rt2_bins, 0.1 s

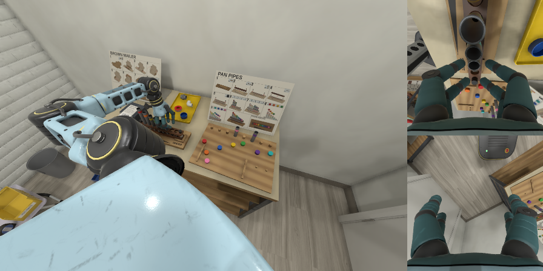R 365 -262 407, 0 0 -100, 0 100 0, 112, tips 19 -66 131, 19 66 131, -19 66 131, -19 -66 131. L 247 558 122, 9 -19 -98, 84 55 -3, 33, tips 19 25 130, 19 -25 131, -19 -17 129, -19 17 129. Base. Head 52 53. Camera 97 60 660, 37 48 -80, 79 -61 0

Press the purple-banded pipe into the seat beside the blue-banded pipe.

0 128 128 128 128 128 128 0 128 128 128 128 128 128 128 128 128 128 128 128 132 124 137 128 128 128 177 128 128 128 128 129 128 128 127 128 128 129 128 128 128 128 128 128
